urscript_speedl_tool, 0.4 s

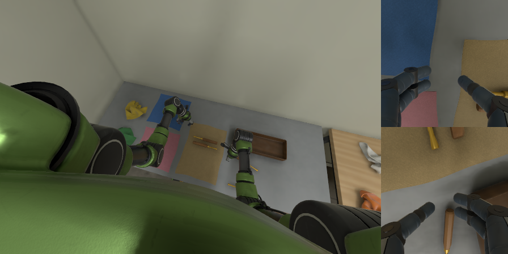R 264 925 226, 8 99 15, 45 -17 87, 28, tips 0 -23 145, 12 22 146, -12 22 146. L -40 924 445, 0 100 0, 95 0 -30, 39, tips 0 29 146, 12 -28 147, -12 -27 146. Base. Head 18 66. Camera 1792, 0 91 41, 100 0 0

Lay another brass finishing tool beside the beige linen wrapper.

speedl(in_tool([-0.143, 0.002, 0.009, 0.03, -0.03, 0.15]), a=5) # right
rq_move(200) # right
set_thumb([0.000, 0.000, 0.000]) # right
set_index([0.000, 0.000, 0.000]) # right
set_middle([0.000, 0.000, 0.000]) # right
speedl(in_tool([0.000, 0.000, 0.000, 0.00, 0.00, 0.00]), a=5) # left
rq_move(175) # left
set_thumb([0.000, 0.000, 0.000]) # left
set_index([0.000, 0.000, 0.000]) # left
set_middle([0.000, 0.000, 0.000]) # left
set_base([0.000, 0.000, 0.000])
set_head([0.00, 0.00])
